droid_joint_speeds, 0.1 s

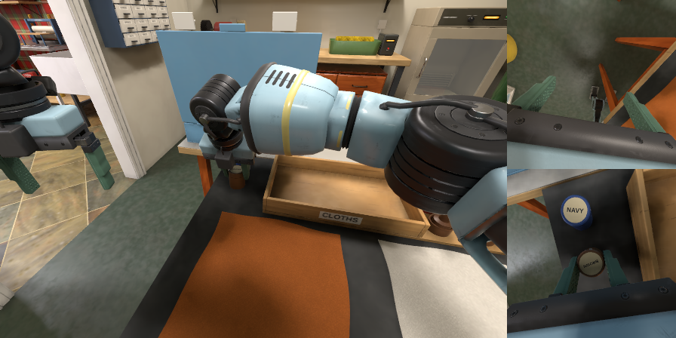R joints 137 1 -98 60 -96 85 -102, 668 -2 861, 32 -11 -94, -32 -95 0, 38. L joints 154 47 -101 94 109 -98 47, 541 272 953, 0 0 -100, 0 -100 0, 110. Torso joints 260. Base. Camera 245 -8 1176, 81 -7 -59, -9 -100 0

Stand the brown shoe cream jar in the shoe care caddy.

[0.15, -0.02, 0.09, -0.08, 0.08, 0.14, -0.10, 0.74, 0.00, 0.00, 0.00, 0.00, 0.00, 0.00, 0.00, 0.00, 0.000, 0.000, 0.000, 0.00]
